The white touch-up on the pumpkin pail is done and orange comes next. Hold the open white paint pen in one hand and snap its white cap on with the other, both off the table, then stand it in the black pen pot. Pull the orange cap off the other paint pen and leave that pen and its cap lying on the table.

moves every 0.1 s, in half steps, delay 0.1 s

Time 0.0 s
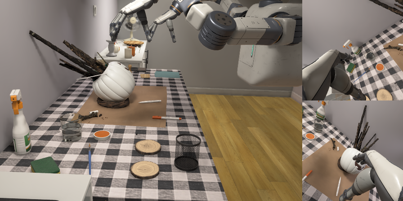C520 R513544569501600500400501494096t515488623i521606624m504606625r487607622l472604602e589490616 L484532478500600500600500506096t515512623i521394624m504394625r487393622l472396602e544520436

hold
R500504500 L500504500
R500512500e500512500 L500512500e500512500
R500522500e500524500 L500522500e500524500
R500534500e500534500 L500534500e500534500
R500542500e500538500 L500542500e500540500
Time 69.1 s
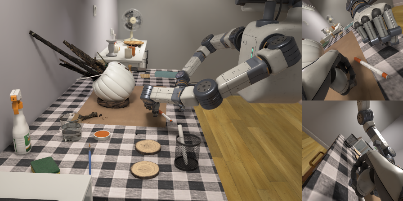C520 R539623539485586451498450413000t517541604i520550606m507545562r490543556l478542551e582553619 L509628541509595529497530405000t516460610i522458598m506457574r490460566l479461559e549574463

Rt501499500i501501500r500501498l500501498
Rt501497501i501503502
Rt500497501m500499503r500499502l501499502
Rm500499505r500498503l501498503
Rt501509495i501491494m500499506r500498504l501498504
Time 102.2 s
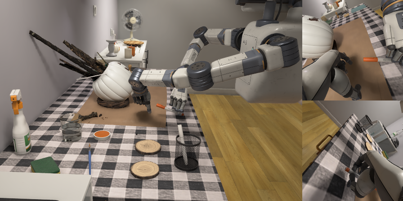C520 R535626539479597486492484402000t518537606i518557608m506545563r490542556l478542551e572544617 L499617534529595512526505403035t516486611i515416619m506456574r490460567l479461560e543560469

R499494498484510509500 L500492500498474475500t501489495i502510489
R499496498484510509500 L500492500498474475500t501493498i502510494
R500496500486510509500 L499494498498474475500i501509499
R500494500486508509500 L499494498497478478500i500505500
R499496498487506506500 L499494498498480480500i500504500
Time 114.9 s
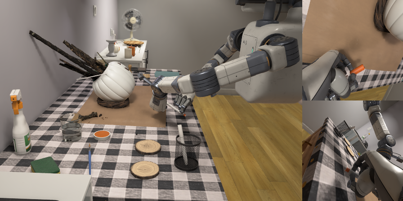C520 R537624535458583464478452415000t518537606i519556608m506545563r490542556l478542551e601565618 L514612552537520591543410502000t518464606i518443608m507455563r490457556l478458551e543560455

R498502501507494489500 L487508485476500510500
R497502505510494484500 L489510478471502514500
R496502508512494484500 L492514475467502515500
R496502506512492484500 L491514473463502516500
R496502506511492482500 L492516475463502516500
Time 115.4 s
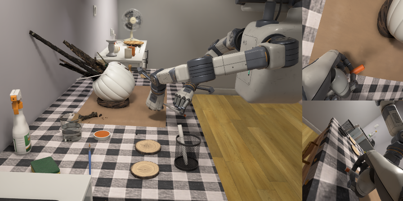C520 R537625536469590469478461410000t518537606i519556608m506545563r490542556l478542551e588557620 L511616547535546582552418523000t518464606i518443608m507455563r490457556l478458551e540549459

R496504506511492482500 L492516475465502515500e492456534
R496504506512492484500e482500495 L492516475465502515500
R495504504512494484500 L492514475464502513500
R495504504512494484500 L495516477464504513500e502494525
R495502504512494484500 L492514475465502515500e501512523
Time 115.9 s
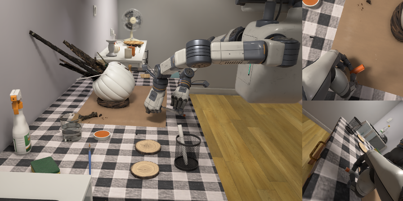C520 R537626538486596477480474405000t518537606i519556608m506545563r490542556l478542551e582556618 L508621539528574561564438546000t518464606i518443608m507455563r490457556l478458551e539541467

R495502504511492482500 L492516475465502515500e503518522
R496502506511492482500 L493516477467502515500e504520524
R497502503510492484500 L493516479467502515500e505524528
R497504503512492486500 L495518478465502515500e507524534
R495504504510494486500 L495520478467502515500e509522529
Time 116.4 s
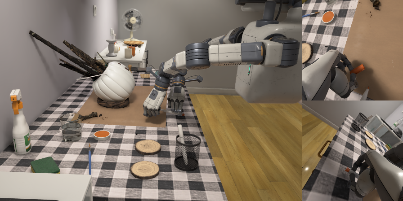C520 R536627539503599487484487402000t518537606i519556608m506545563r490542556l478542551e576558615 L506626531517593533572466561000t518464606i518443608m507455563r490457556l478458551e540547474

R496508501508496487500 L495520483476502510500e508522525
R498512501505496490500 L496520489481502506500e509522520
R498516501 L498520494e506520513
R500518500502498499500 L501520497497500503500e504520507
R500516500 L500514500e504518501
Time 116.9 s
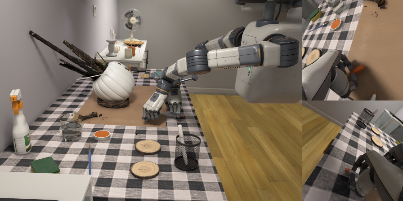C520 R536630540512599492487494401000t518537606i519556608m506545563r490542556l478542551e572561613 L504631527510598515575482564000t518464606i518443608m507455563r490457556l478458551e542552479

R500510500 L500508500e503516497
R500504500 L500506500
Lt504474481i507526480
R500500500
hold
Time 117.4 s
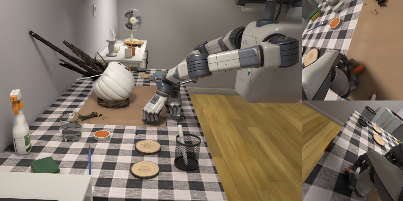C520 R536632540512599493487495401000t518537606i519556608m506545563r490542556l478542551e572561612 L505633527509598515575483564000t518464606i518443608m507455563r490457556l478458551e542554478

Rt503518491i506478482 Li506526480
R500502500t501506498i502491495 L500500500t502480488i504519487m500500502r500501502l500501501
Rt500499500i500501500 Lt500495497i501503496m500501507r500502506l501502505
Rt500497500i500503500 Lt499507500i499491499m499501507e501508497
Rt500495499i499505499 Lt499510502i498489500m499500506r500502508l501502507
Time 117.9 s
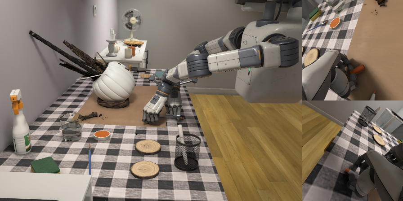C520 R536632540512599493487495401001t518535607i519557608m506545563r490542556l478542551e572561612 L505633527509598515575483564000t518465606i519442608m507456567r490459559l479460554e542555478

Rt499490500i498512499m500499505r500500503l501498504 Lt499512502i498489500m500500506r500501505
Rt499490501i498510499m500499506r500499504l500499503 L500498500t500506501i499494501m500500502r500501504
Rt499495500i499506500m500500506r500498507l501498506 Lt500501499i499495501m500500502
Rm500500506r500499504 Lm500500501r500500501
Rm500500506r500500504l500499502
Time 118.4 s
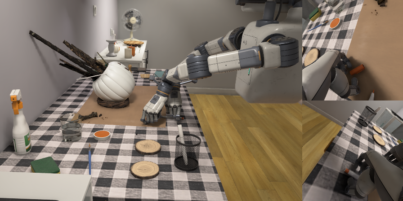C520 R536632540512599493487495401016t517525607i517568608m506544569r490541562l478540556e572561612 L505633527509598515575483564016t517475607i517431607m506456573r490460566l479461559e542555478

Rt500501500i500499500r500500502l500500502 Li500499501
R500494500r500500502 L500494500
R501484502r500500502 L499484498i500500501e498500492
R499470504r500500502l501500502 L499468492i500502500e495498483
R499458509 L501456483e493496466
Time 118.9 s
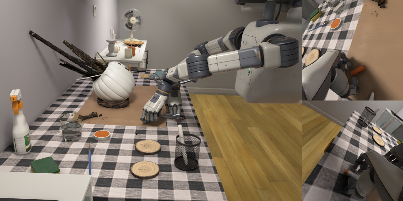C520 R536630540512599493487495401015t517526607i517568608m506544574r490541565l478540558e573560613 L505630527509598515575483564016t517474606i517430608m506456574r490460566l479461559e542555476

R497448524r500499501 L501446464e493498446
R498444540 L503442444
R497442549 L504444434
R498444553 L503446432
R497458543 L504460446
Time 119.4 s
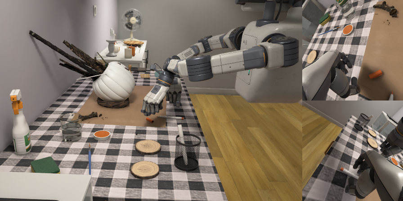C520 R535615549512599493487494401014t517526607i517568608m506544574r490540566l479539560e579550619 L505615514509598516575483564015t517474606i517432608m506456574r490460566l479461559e540550457

R497472530 L503474463
R499488515 L501488483
hold
R500500500
hold
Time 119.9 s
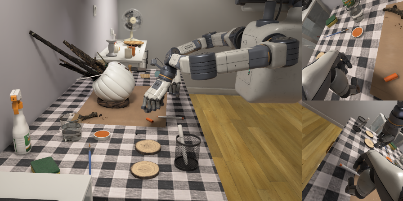C520 R535610555512599493487494401014t517526607i517568608m506544574r490540566l479539560e581548620 L506610507510598516575483564015t517474606i517432608m506456574r490460566l479461559e540548452

hold
hold
hold
hold
hold
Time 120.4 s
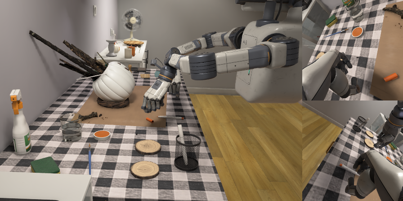C520 R535610555512599493487495401014t517526607i517568608m506544574r490540566l479539560e581548620 L506610507510598515575483564015t517474606i517432608m506456574r490460566l479461559e540548452

hold
hold
hold
hold
hold
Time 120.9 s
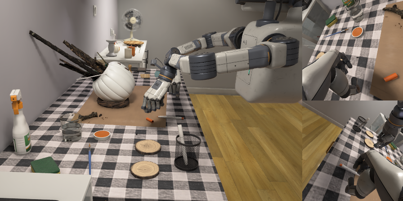C520 R535610555512599493487495401014t517526607i517568608m506544574r490540566l479539560e581548620 L506610507510598515575483564015t517474606i517432608m506456574r490460566l479461559e540548452

done
